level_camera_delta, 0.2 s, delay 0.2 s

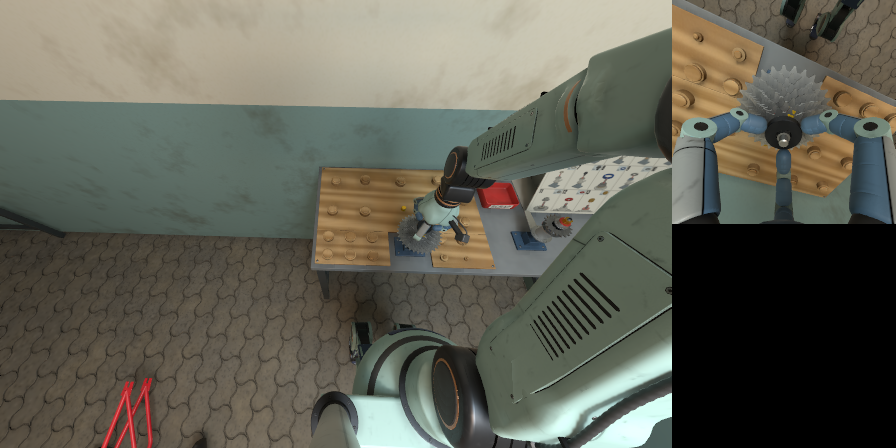R 253 575 288, 0 100 0, -99 0 16, 42, tips 0 -29 133, 25 15 132, -25 14 132. Base. Camera 1507, 0 89 46, 100 0 0

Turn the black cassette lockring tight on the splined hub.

R500500500500415500490t500504500i496497500m505497500 B500500500
